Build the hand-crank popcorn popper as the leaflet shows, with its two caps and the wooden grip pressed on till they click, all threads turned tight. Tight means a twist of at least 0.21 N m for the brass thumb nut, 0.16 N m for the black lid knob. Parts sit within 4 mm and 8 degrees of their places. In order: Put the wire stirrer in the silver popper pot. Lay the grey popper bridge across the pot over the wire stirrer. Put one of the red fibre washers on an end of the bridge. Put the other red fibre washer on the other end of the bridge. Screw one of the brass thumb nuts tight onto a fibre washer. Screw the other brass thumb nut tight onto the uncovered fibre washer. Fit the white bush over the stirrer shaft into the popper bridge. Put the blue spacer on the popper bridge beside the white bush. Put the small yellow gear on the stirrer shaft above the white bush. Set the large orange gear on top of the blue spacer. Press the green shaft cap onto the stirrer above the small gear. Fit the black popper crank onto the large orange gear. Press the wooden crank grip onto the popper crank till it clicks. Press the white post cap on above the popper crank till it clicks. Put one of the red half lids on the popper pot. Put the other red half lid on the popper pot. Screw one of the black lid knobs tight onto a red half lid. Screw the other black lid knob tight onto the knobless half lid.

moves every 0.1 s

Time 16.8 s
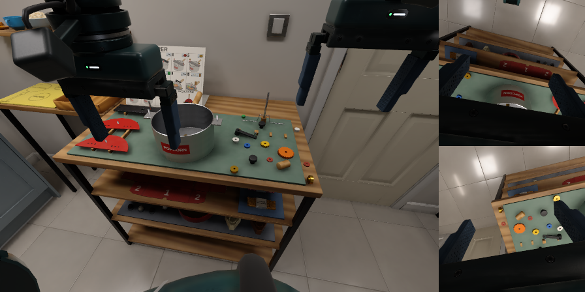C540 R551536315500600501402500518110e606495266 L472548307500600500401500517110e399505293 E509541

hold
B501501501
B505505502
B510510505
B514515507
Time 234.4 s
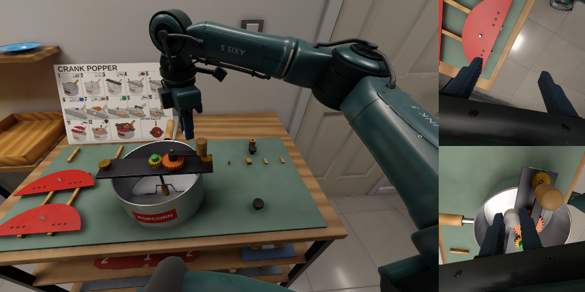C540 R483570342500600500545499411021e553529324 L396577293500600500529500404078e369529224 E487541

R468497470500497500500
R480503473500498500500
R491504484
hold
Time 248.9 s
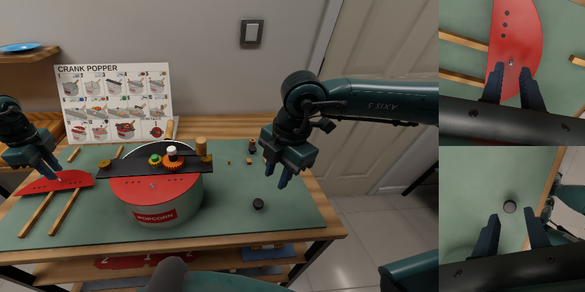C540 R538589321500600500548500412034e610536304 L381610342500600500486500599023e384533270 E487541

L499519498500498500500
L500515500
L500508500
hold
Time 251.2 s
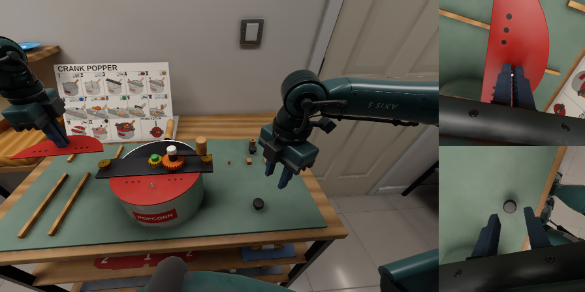C540 R538589321500600500548500412034e610536304 L404581345500600500488499599005e389518271 E487541

L550488507500502500500
L550492507500502499500
L550496507500502499500
L551499507500502500500
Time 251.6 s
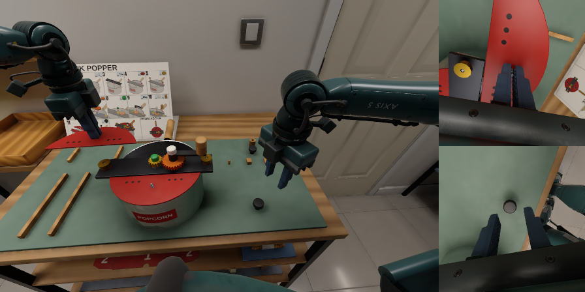C540 R538589321500600500548500412034e610536304 L426577348500600501491499600005e398515278 E487541

L552501507
L551501507500501500500e528495517
L550503507500502500500
L549504507
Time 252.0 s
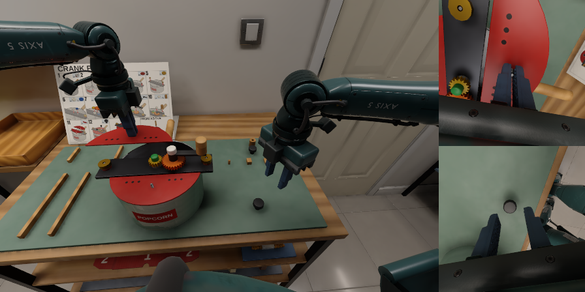C540 R538589321500600500548500412034e610536304 L446577350500600500493500600005e411513286 E487541

L544505507501501499500
L534503506
L519502502
hold
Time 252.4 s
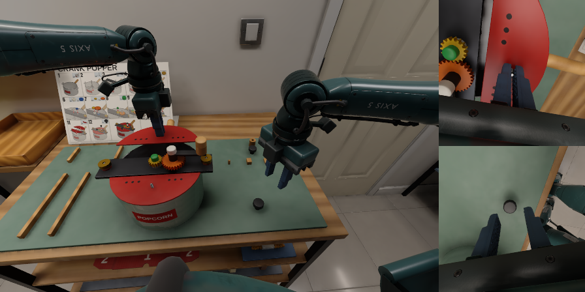C540 R538589321500600500548500412034e610536304 L464579353501600501494499600005e420514291 E487541

hold
hold
hold
hold
L499507495
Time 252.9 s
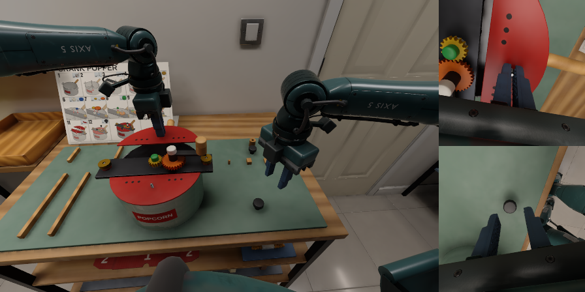C540 R538589321500600500548500412034e610536304 L464580353501600501494499600005e420514291 E487541

L499514490
L499516491
L499515494
L500513497
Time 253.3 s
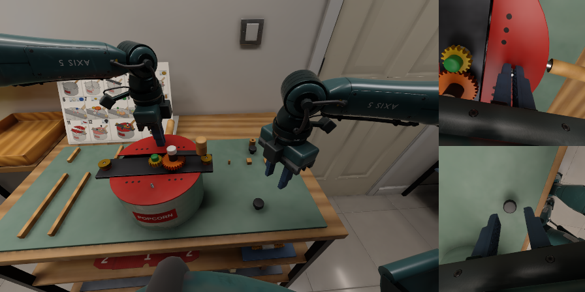C540 R538589321500600500548500412034e610536304 L464585350501600502494499600005e417516291 E487541

L500510500
L500505500
hold
hold
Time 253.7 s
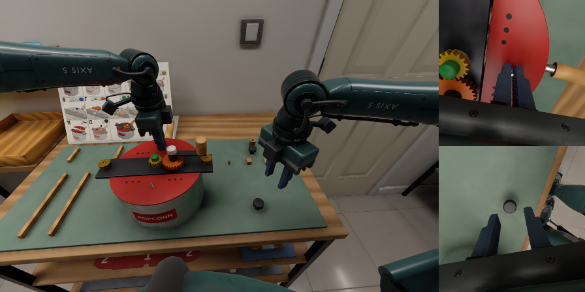C540 R538589321500600500548500412034e610536304 L464589349501600501494499600005e417517291 E487541

L500501500500500501518
hold
hold
hold
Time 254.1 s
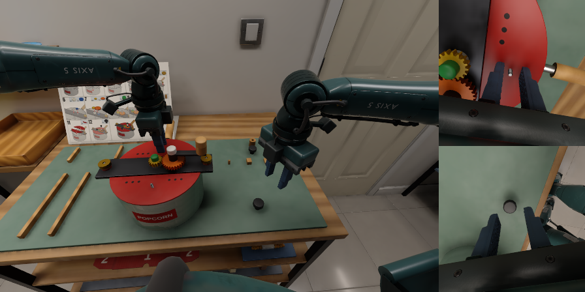C540 R538589321500600500548500412034e610536304 L464589349500600501494499600022e417517291 E487541

hold
hold
R497505499500489500507 L500486500500500499538
R493510499500477500500 L499470499
R492514499500469500500 L494457497500500500500
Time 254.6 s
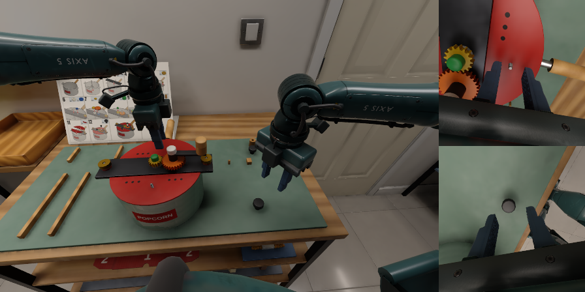C540 R536591321500600500563500422041e609537305 L463582349501600501494499600034e417514290 E487541

R493517499500463500500 L488452494
R494517498500461500500 L478456489
R494516499500460501500 L468464483
R494517499500460501500e495505504 L459476480
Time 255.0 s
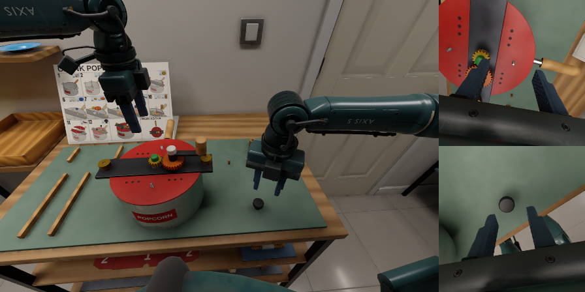C540 R534598321500600500595500469041e607540308 L454564344501600501494499600060e410506282 E487541

R494518499500461500500e495505505 L454488478
R494518498500466500500e494505505 L451499477
R494516499500474501500 L451505476e467504469
R496509500500486501500 L453509477499500500500
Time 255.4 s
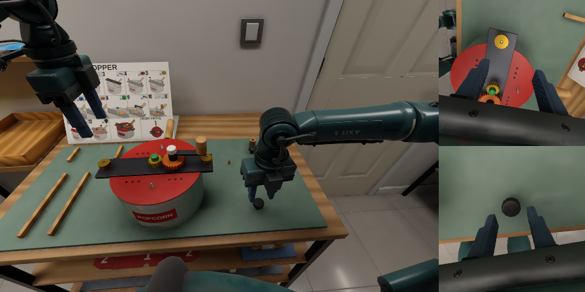C540 R531606320500600500598500520041e604542310 L433561335501600501494499600060e394506269 E487541

R499503499500495500500 L453513477
L453516478499500501500
L453518478
L454520478
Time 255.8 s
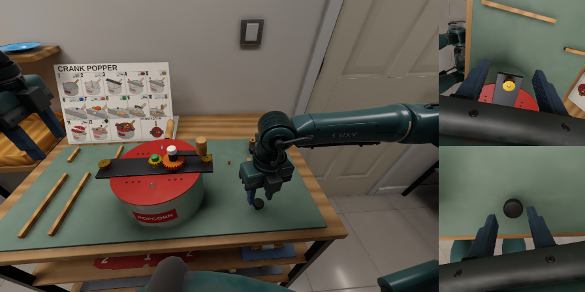C540 R531607320500600500597500524041e604543310 L412568325500600501494499600060e381513256 E487541

L456520479
L462518482e486514475
L470515485e490510480
L483508492
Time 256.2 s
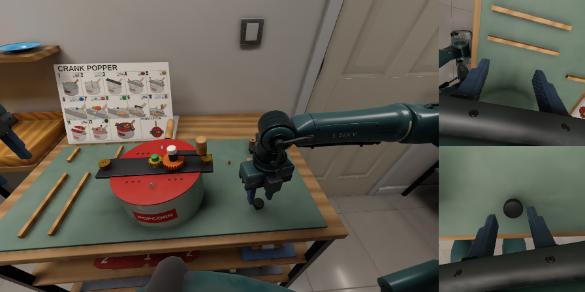C540 R531607320500600500597500524041e604543310 L395576317500600500494500600060e374520244 E487541

hold
hold
hold
R501509501 L500500500
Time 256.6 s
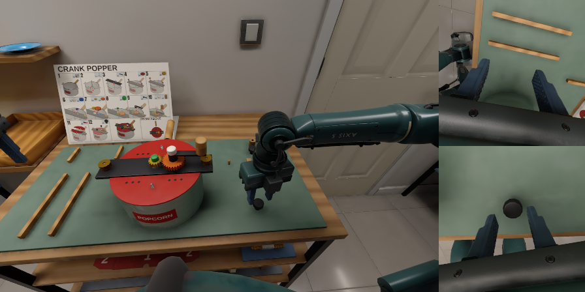C540 R531607320500600500597500524041e604543310 L393577316500600500494500600060e374520243 E487541

R501517502
R501517501 L500500500
R500513500
R500508500
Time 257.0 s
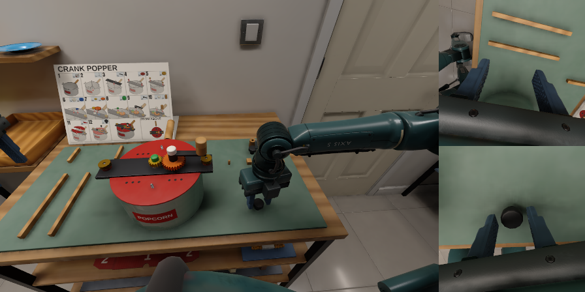C540 R531614321500600500597500524041e603546310 L393577316500600500494500600060e374520243 E487541

hold
hold
R500499500501500500460
hold
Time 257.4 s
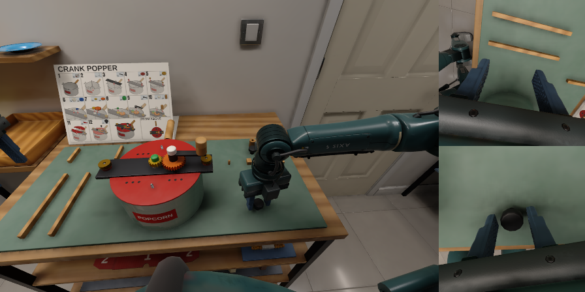C540 R531615321500600500597500524041e603546310 L393577316500600500494500600060e374520243 E487541

hold
hold
hold
hold
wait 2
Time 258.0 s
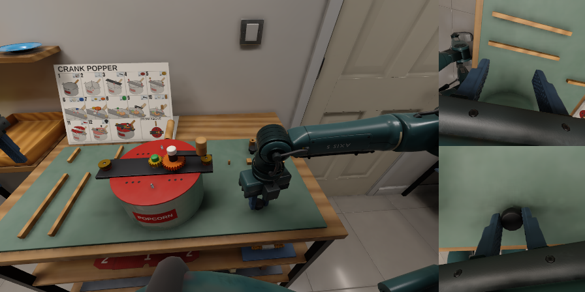C540 R531615321500600500597500524028e603546310 L393577316500600500494500600060e374520243 E487541

R500490500500498500500
R499478500500493500500
R497467500500479500500
R495461500499466500500
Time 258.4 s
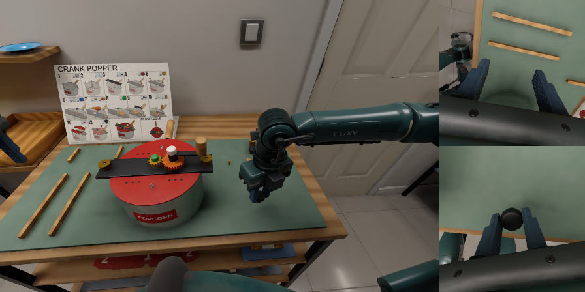C540 R530606321500600501592500539028e604543310 L393577316500600500494500600060e374520243 E487541

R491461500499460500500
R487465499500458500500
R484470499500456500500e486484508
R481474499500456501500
